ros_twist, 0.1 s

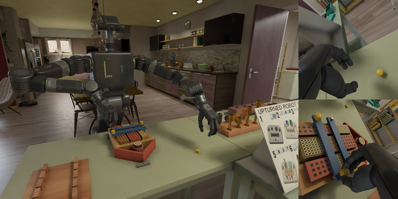R 339 -127 109, 4 -1 -100, 82 57 3, 10, tips 15 35 124, 23 62 125, 6 58 125, -10 43 56, -22 41 51. L 653 260 102, 0 0 -100, -100 -6 0, 35, tips 15 -22 124, 24 -72 125, 6 -72 125, -10 -40 66, -21 -39 60. Base. Camera 1147 -336 462, -84 47 -26, 49 87 -1

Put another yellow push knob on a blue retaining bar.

right_twist: {linear: {x: -0.001, y: -0.002, z: -0.017}, angular: {x: -0.02, y: -0.08, z: 0.00}}
right_gripper: {position: 0.000}
right_thumb: {thumb_x: 0.000, thumb_y: 0.000, thumb_z: 0.000}
right_index: {index_x: 0.000, index_y: 0.000, index_z: 0.000}
right_middle: {middle_x: 0.000, middle_y: 0.000, middle_z: 0.000}
right_ring: {ring_x: 0.000, ring_y: 0.000, ring_z: 0.000}
right_little: {little_x: 0.000, little_y: 0.000, little_z: 0.000}
left_twist: {linear: {x: 0.000, y: 0.000, z: 0.000}, angular: {x: 0.00, y: 0.00, z: 0.00}}
left_gripper: {position: 0.035}
left_thumb: {thumb_x: 0.000, thumb_y: 0.000, thumb_z: 0.000}
left_index: {index_x: 0.000, index_y: 0.000, index_z: 0.000}
left_middle: {middle_x: 0.000, middle_y: 0.000, middle_z: 0.000}
left_ring: {ring_x: 0.000, ring_y: 0.000, ring_z: 0.000}
left_little: {little_x: 0.000, little_y: 0.000, little_z: 0.000}
cmd_vel: {linear: {x: 0.000, y: 0.000}, angular: {z: 0.00}}
